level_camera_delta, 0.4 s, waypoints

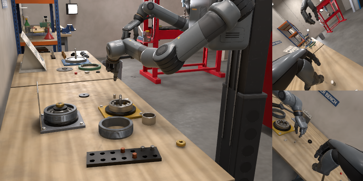R -31 225 1639, 0 100 1, -89 0 -47, 17, tips 17 30 124, 25 63 125, 6 63 125, -13 40 67. L -112 366 1412, -5 97 22, 22 23 -95, 18, tips 17 -23 124, 26 -71 125, 6 -44 75, -13 -40 67. Camera 492, 0 30 95, 100 0 0

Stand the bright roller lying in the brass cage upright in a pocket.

R500500500499500499499t501500500i500500500r500500500 L499499500500500500552t501536498i503466499m500500500r500500500
